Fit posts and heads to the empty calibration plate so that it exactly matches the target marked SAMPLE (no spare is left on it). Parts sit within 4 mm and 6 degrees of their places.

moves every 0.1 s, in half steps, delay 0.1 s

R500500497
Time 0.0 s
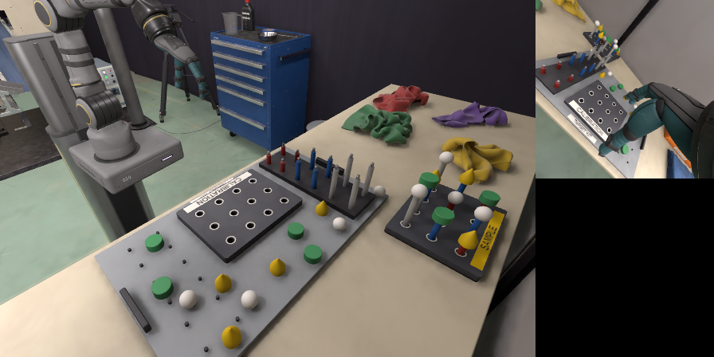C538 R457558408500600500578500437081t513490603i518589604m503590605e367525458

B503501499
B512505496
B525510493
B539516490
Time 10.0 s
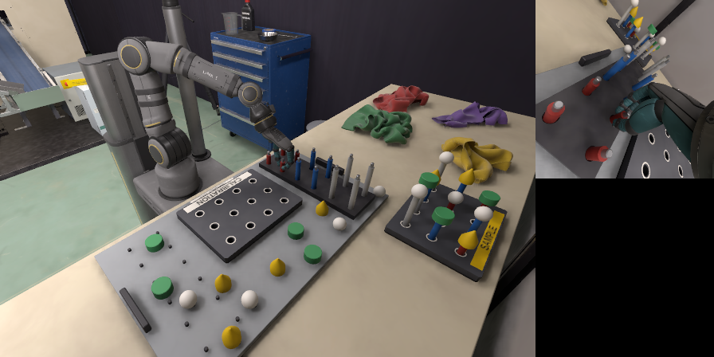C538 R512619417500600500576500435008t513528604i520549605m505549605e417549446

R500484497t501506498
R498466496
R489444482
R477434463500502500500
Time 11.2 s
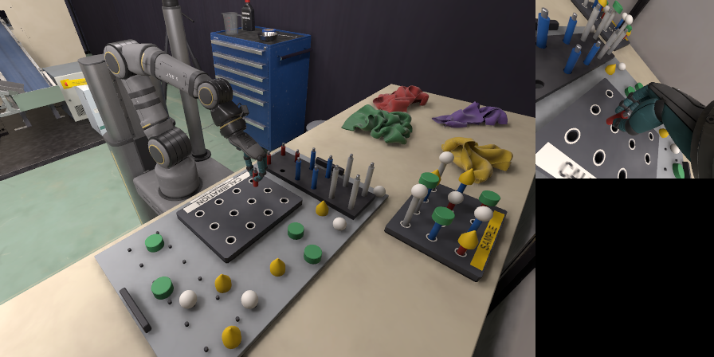C538 R492608388500600500573500431007t513529604i520549605m505549605e407552447

R436516404499506501500
R453518427
R472514456
hold
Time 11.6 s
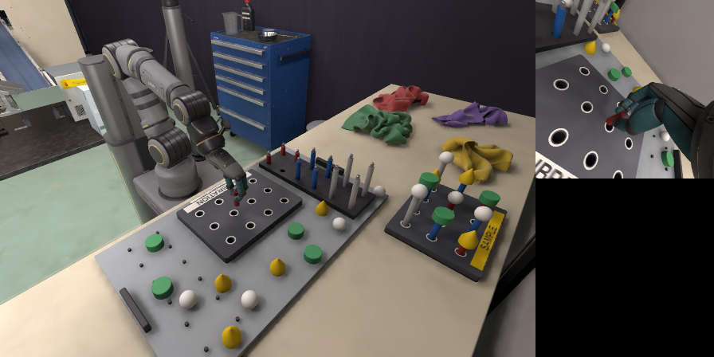C538 R481610373500600500571500429007t513529604i520549605m505549605e407551445

hold
hold
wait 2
R500506497
R499514499
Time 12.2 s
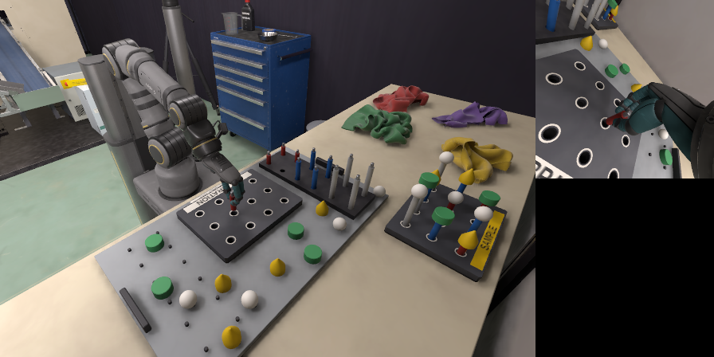C538 R480611372500600500570500429007t513529604i520549605m505549605e407551444

R499520499
R500522500
R501522499
R501522499
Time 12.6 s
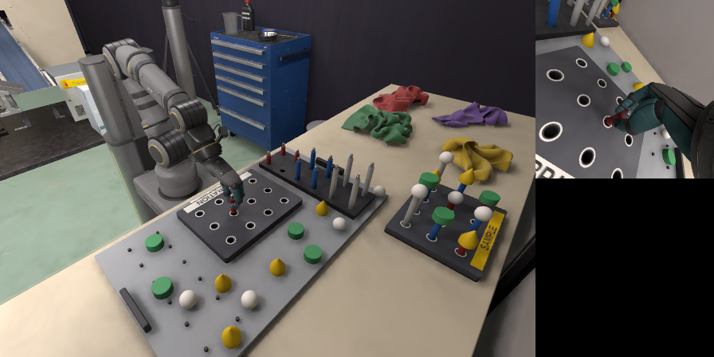C538 R480614372500600500570500429007t513529604i520549605m505549605e407551444

R500522500
R499522499
hold
hold
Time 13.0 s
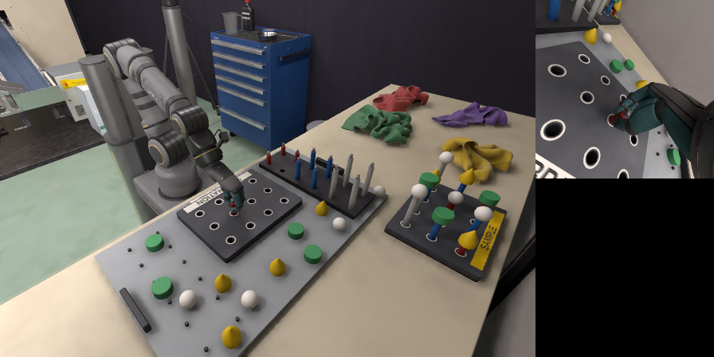C538 R480617372500600500570500429007t513529604i520549605m505549605e408550443

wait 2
R501502499t500503500i500498500m500499500
Rt500499500i500499500m500499500
Ri500501500m500501500
Rt500498500i500502500m500502500
Rt500498500i500503500m500503500
Rt500497500i500503500m500503500
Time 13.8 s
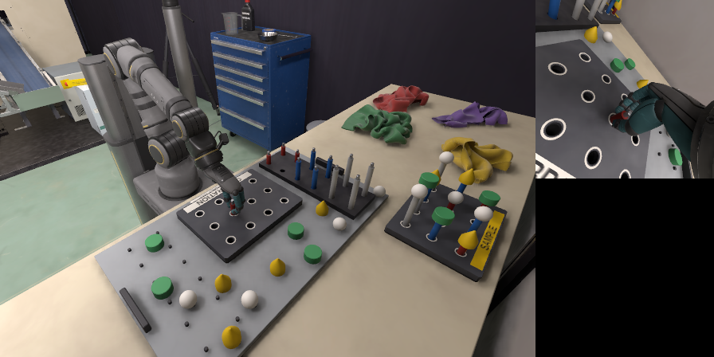C538 R480618372500600500570500429010t513527604i520550606m505550605e408550443

Rt500496500i500506500m500505500
hold
Rm500503500
Rt500499500
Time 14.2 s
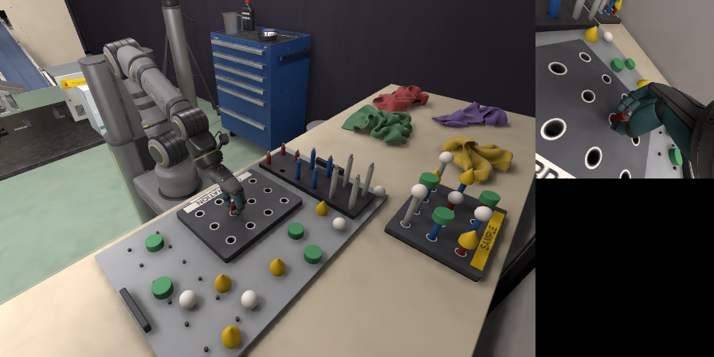C538 R480618372500600500570500429019t513523604i520555606m505555605e408550443

R500488500
R500470500
R501462499e486504501
R500470497e481504491
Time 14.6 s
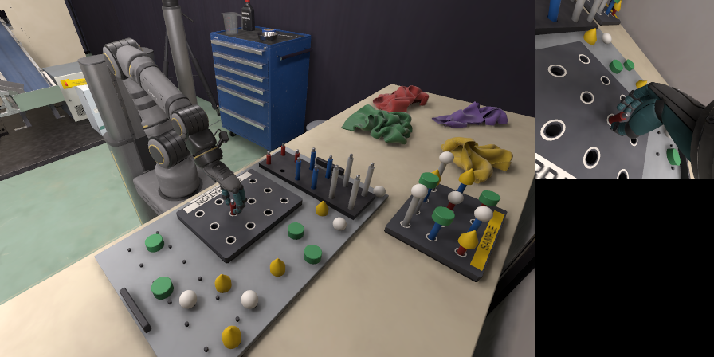C538 R480616372500600500570500429021t513523604i520557606m505556605e408550444

R500484497e476504479
Re473506473
R503484503t500497500i500502500m500503500
R506458511e474508487
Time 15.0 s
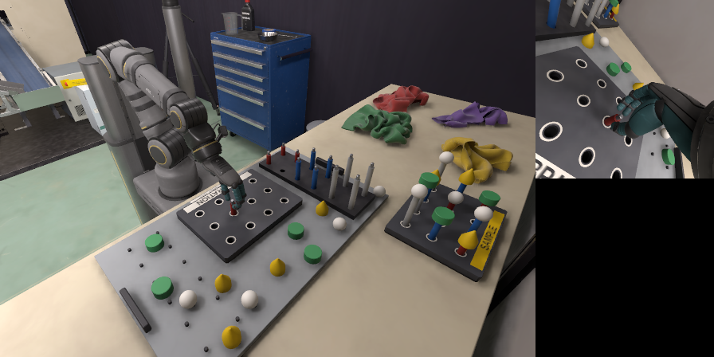C538 R480613372500600500570500429022t513522604i520557606m505556605e404551442

R514438532500496500500
R524440565500492500500
R536458595500486500500
R543482617501484501500
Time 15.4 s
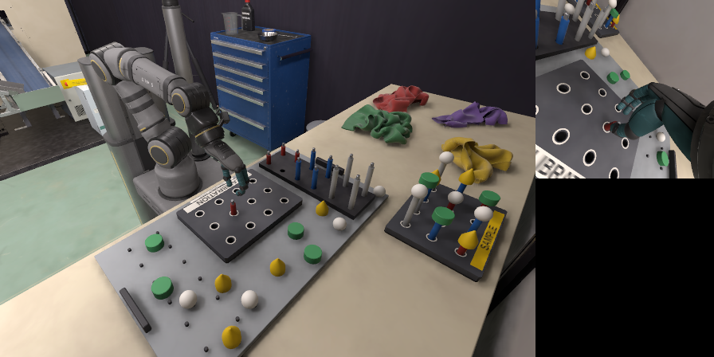C538 R483605378500600500572500431027t512520604i520559606m505559605e400553441

R547500627501482501500
R549510631503482500500
R550516632503482500500
R549516631501482499500
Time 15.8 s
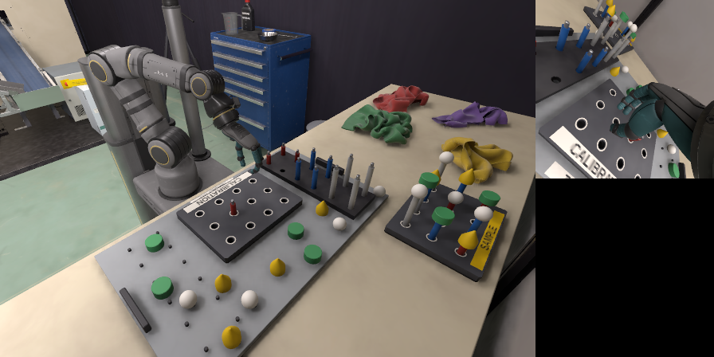C538 R490604397500600499578500438027t512520604i520559606m505559605e397554443

R549518628500482500500
R547520624500482500500
R541522610503486500500
R533522586503488500500
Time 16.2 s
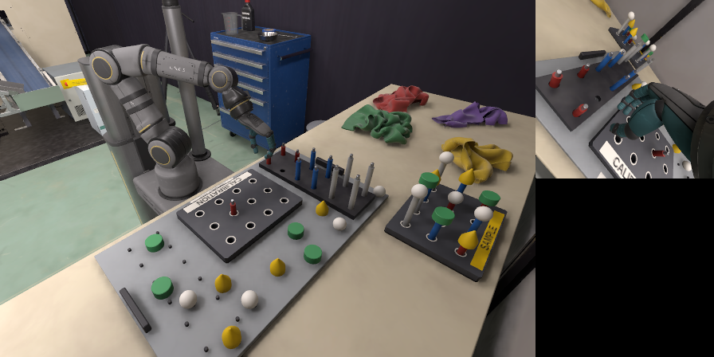C538 R498607417499600499584500445027t512520604i520559606m505559605e398554444

R523518558
R513512531
hold
hold
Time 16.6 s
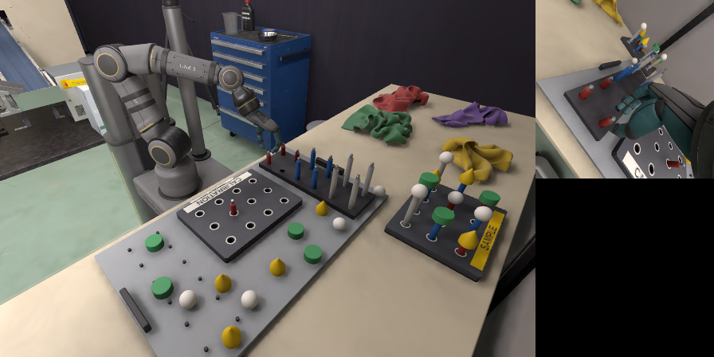C538 R502610427500600500586500449027t512520604i520559606m505559605e401553444

hold
hold
R500514497
R499530499t500502500i500498500m500498500
R499544499500498500500t501505499i499497499
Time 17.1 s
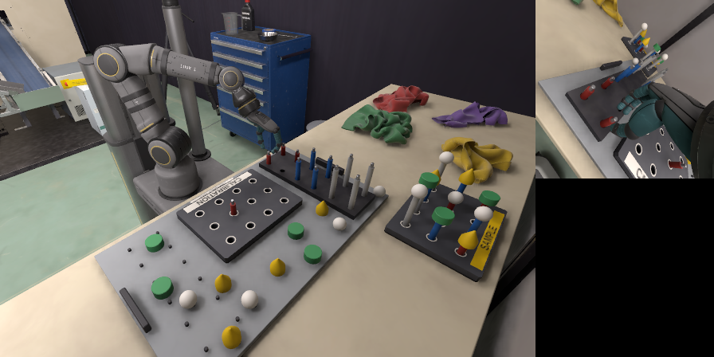C538 R502611427500600500586500449027t512520604i520559606m505559605e401553444

R499546499t500502500i500497500
R500536497t500504500i500495500m500495500
R500526497
Rt500503500i500494500m500495500
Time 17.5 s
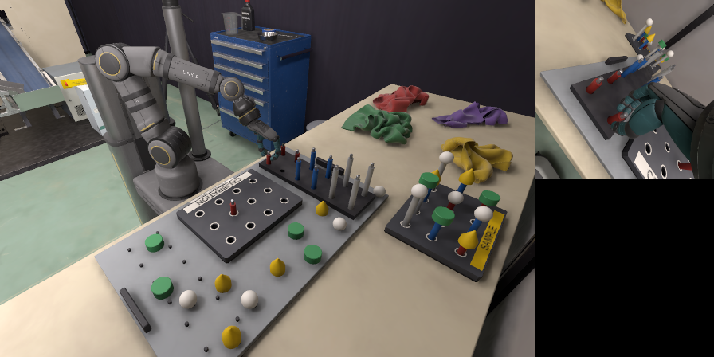C538 R502617427500600500586500449018t513524604i520554606m505555605e402552444

Rt500503500i500494500m500495500
Rt500503500i500494500m500495500
Rt500504500i500494500m500495500
Rt500499500i500494499m500495500
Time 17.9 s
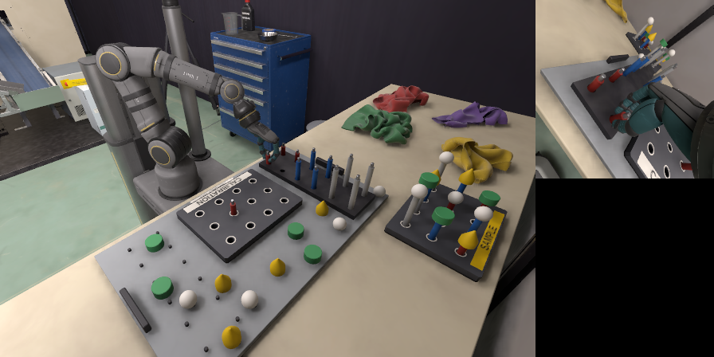C538 R502619427500600500586500449009t513527604i521548606m505549605e402552444

Rt500503499i499498499m500499499
Rt500506498i499498498m500499498
Ri499499499
Rt501507498i499497499m500498499
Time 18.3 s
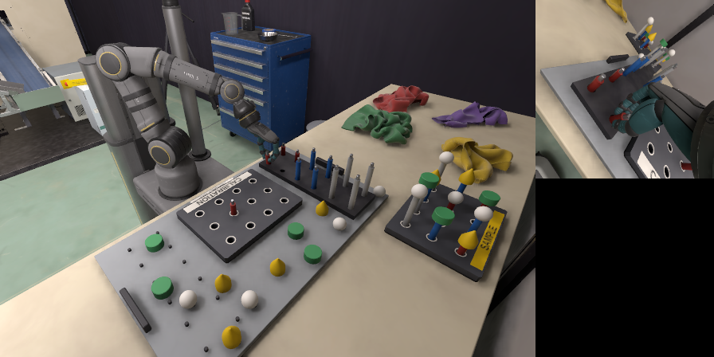C538 R502619427500600500586500449008t513527604i520546605m505549605e402552444

Rt501506499
Rm500497499
Ri499496499
Re499500489
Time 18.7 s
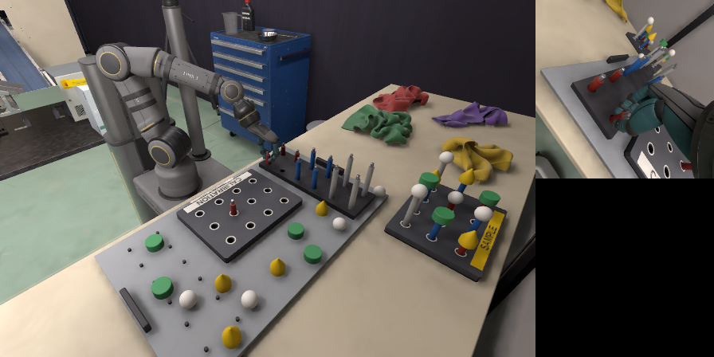C538 R502619427500600500586500449008t513528604i520546606m506549605e402552444

Re499498480
Re500498473
R501492499
R501478499
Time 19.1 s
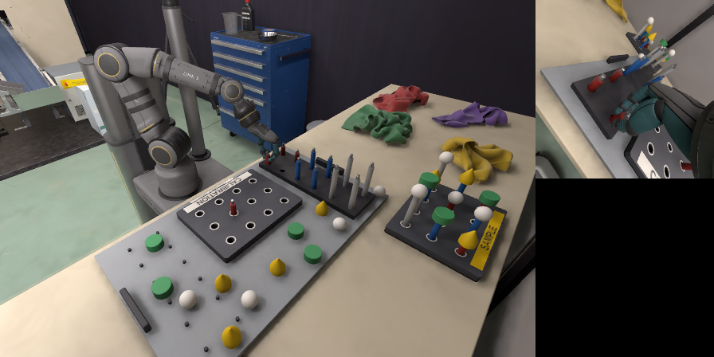C538 R502619427500600500586500449007t513527604i520546606m506549605e402552442

R497458492
R489442482500502500500
R473438462500504500500e463516491
R454446434500506500500e448524488
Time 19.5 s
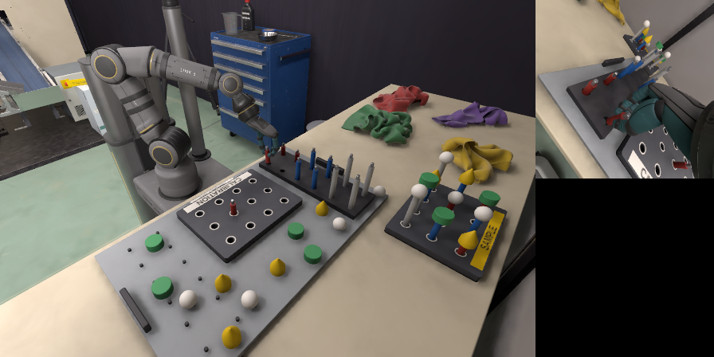C538 R501612426500600500586500449007t513527604i520546606m506549605e401553440

R435462411500508500500e436532475
R423480395500510500500e430540461
R420494389500510500500e430546450
R419504386501510501500e433550452
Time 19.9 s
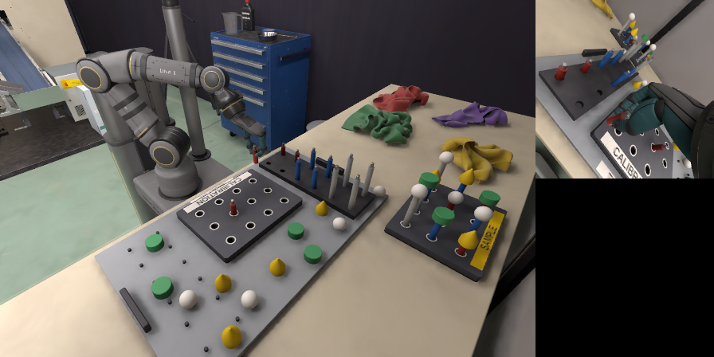C538 R491606413500600500584500445007t513527604i520546606m506549605e392557437

R419508386500510503500e439550463
R418508385499510501500e445550477
R417508387499510501500e450550481
R417508387499510501500e457546491
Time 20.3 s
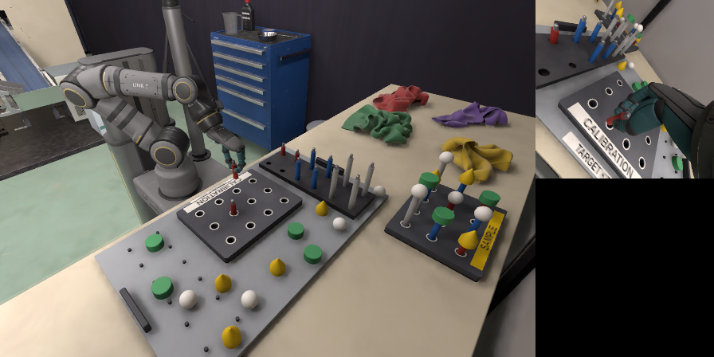C538 R478607396500600501581500441007t513527604i520546606m506549605e381565431

R420510389499510501500e466538496
R422510392499510501500e476530503
R433512407499510501500e483520504
R448516426
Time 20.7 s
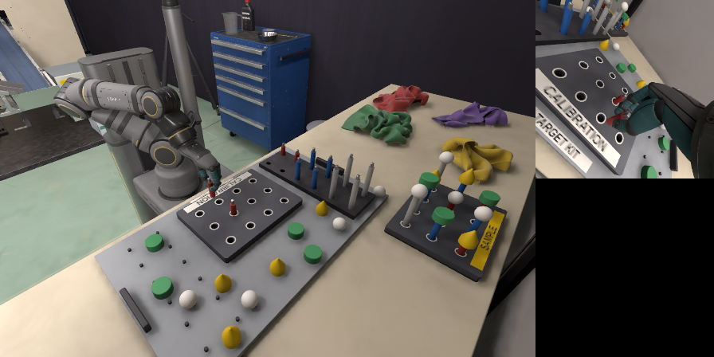C538 R465609379500600501578500437007t513527604i520546606m506549605e375572430

R465514449499506501500
hold
hold
hold
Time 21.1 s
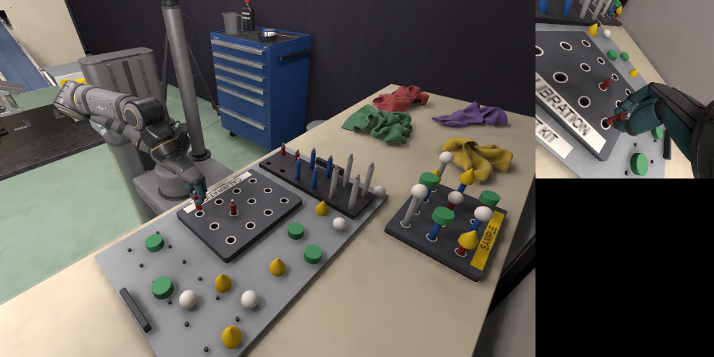C538 R459611371500600501576500435007t513527604i520546606m506549605e373573430

hold
R501500499t502506499m499497500
hold
hold
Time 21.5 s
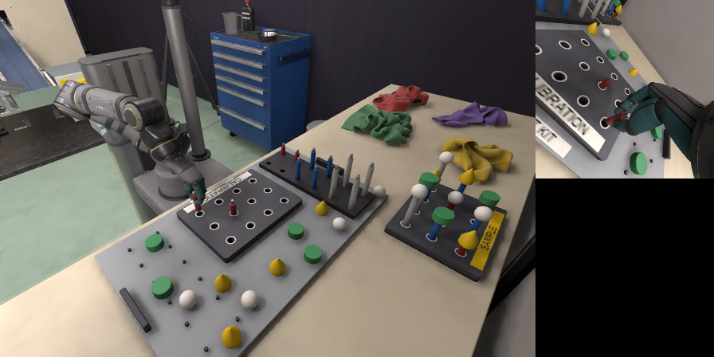C538 R459611371500600500576500435007t513527605i520546606m505548605e374573430

hold
R501506499
R500514500
R500520500t500504498i499497499m500499499e494508497
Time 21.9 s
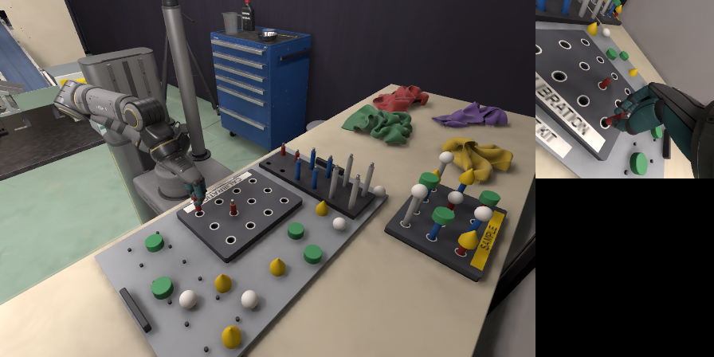C538 R459611371500600500576500435007t514528605i520546606m505548606e374573430

R500522500e493512493
R501522499e494510492
R504522498
R503522500
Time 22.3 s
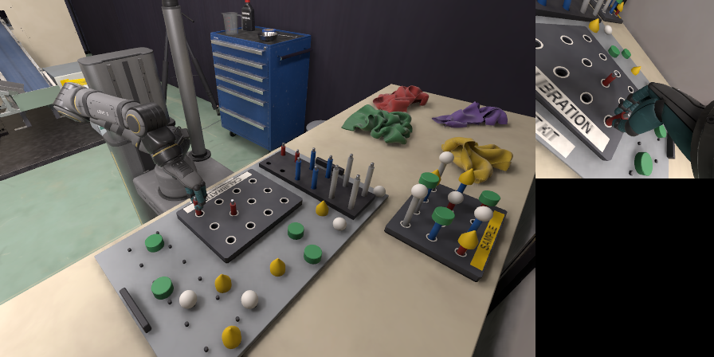C538 R459615371500600500576500435007t514528604i520546606m505548605e373575430

R503522500
hold
hold
R501504499
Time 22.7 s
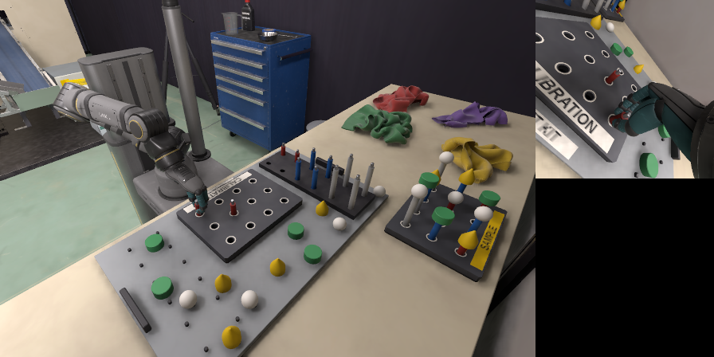C538 R459618372500600500576500435007t514528604i520546606m505549605e373575430

hold
hold
Rt499504499
hold
